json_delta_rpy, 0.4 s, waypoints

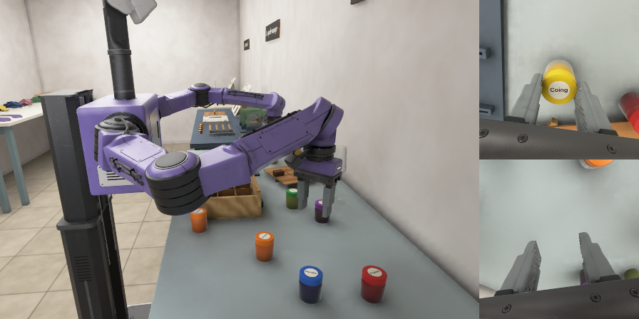R 522 -369 104, -1 1 -100, -68 74 1, 51. L 593 304 51, 0 0 -100, 100 -5 0, 42. Base. Camera 257 -1004 434, 13 94 -30, 99 -14 -1

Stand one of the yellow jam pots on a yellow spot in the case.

{"right": {"position": {"x": 54.9, "y": -173.2, "z": -9.8}, "rotation": {"roll": -0.4, "pitch": -0.1, "yaw": -0.1}}, "left": {"position": {"x": 0.2, "y": 0.2, "z": -0.9}, "rotation": {"roll": 0.1, "pitch": 0.0, "yaw": 0.0}, "grip": 0.43}, "base": {"forward": -0.1, "left": 0.0, "turn_left": 0.0}}
